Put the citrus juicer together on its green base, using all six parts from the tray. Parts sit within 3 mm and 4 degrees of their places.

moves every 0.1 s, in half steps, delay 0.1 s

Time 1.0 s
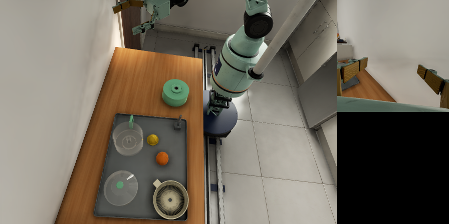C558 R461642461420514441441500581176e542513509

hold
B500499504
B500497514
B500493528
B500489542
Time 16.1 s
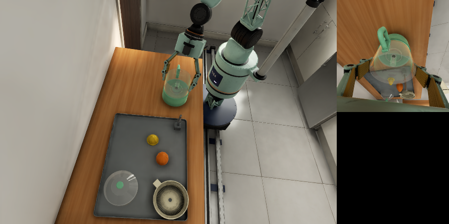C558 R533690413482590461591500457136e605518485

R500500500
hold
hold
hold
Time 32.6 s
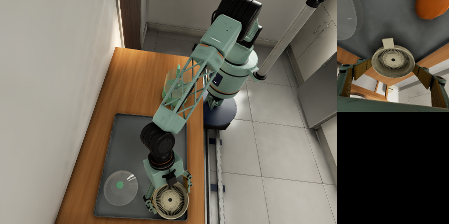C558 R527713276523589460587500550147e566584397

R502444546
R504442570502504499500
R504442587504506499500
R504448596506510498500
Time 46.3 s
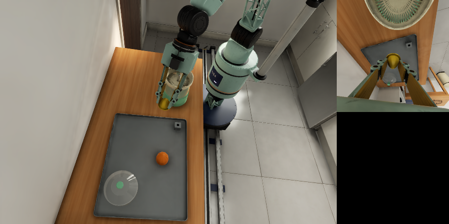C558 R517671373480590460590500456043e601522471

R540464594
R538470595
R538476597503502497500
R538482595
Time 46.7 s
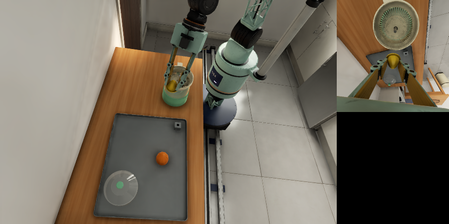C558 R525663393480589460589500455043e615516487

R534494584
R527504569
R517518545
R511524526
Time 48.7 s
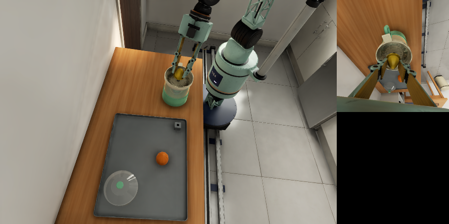C558 R534668414480590462589500454043e623514496

R502506499
R500508500
R500510500
R500512500
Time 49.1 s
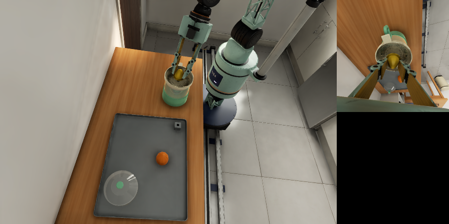C558 R534670414480590462589500454043e622514496

R500512500
R500510500
R500510500
R500510500
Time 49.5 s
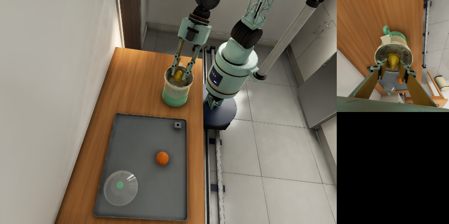C558 R534672414480590462589500454043e621514495

R500510500
R500510500
R500510500
R500510500
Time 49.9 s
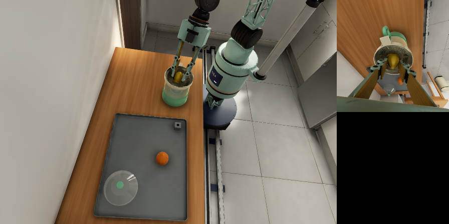C558 R534675414480590462589500454043e619514494

R500508500
R501508502
hold
R500504500
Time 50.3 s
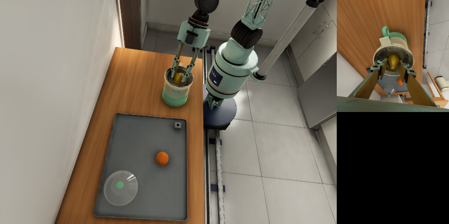C558 R534676414480590462589500454043e618515493

R499500498
hold
hold
hold
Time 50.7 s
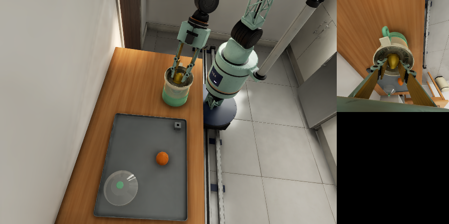C558 R534676414480590462589500454043e618515493

hold
hold
R500500500500500500521
hold
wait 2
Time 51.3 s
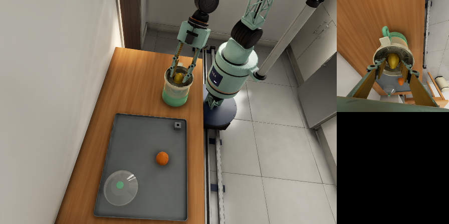C558 R534676414480590462589500454063e618515493

hold
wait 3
R500486500
R500470500
R501456496
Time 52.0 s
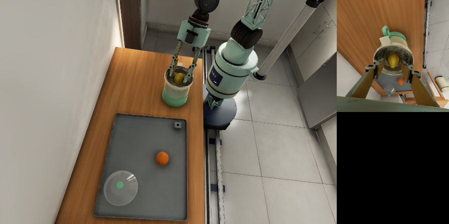C558 R534674414480590462589500454064e618515493

R497454484
R494464464
R489480442500498500500
R486498418500496500500
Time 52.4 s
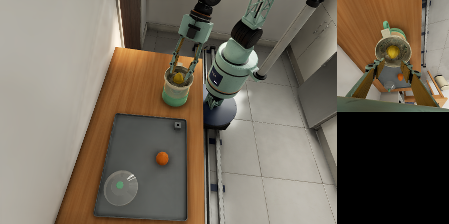C558 R533666407480591462589500455064e622514494

R484510402499492498526
R484520394497490499500
R483526392496490501500
R484530394496488501500
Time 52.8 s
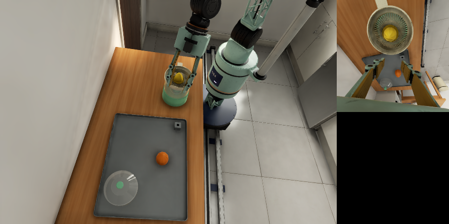C558 R529668388483591463591500459071e613517484

R482534394496488499500
R483536396496486499500
R484538396494486502500
R485540398494488502500
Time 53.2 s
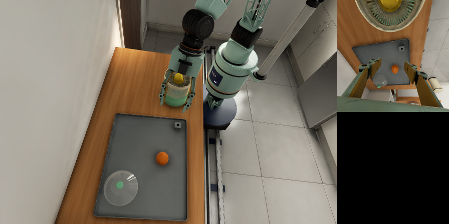C558 R526676366487592462595500468090e601523467

R483544398494490500500
R483546398494490500500
R484546402494490502500
R485548410
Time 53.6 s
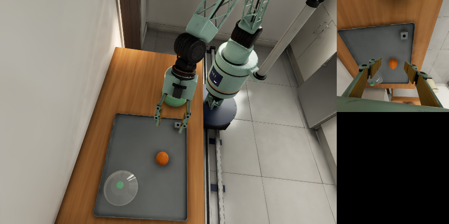C558 R522685345490591461597499475090e591532450

R486550418494496502500
R489544441
R494534462
R496520482
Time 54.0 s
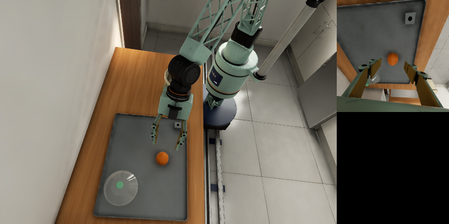C558 R520695330491591460597500478090e584541436

R497514492
hold
R500500500
hold
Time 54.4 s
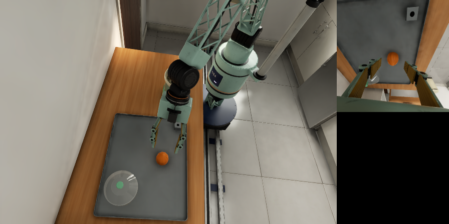C558 R519698328491590458597500478090e582543433

hold
R498514494
R496530487
R494550477
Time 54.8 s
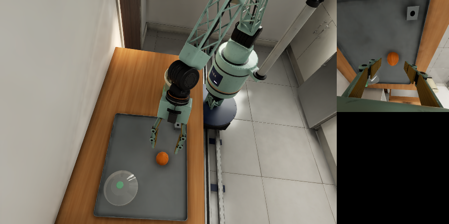C558 R519699328491590458597500478090e582544433

R493558473
R494554475
R496540480
R498526486
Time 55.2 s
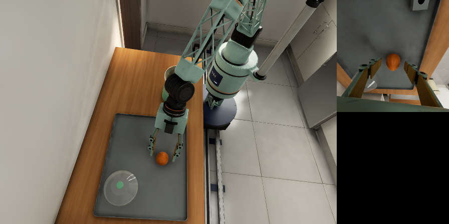C558 R518711322491591459597500478090e577551425

R499522490
R500512494
hold
hold
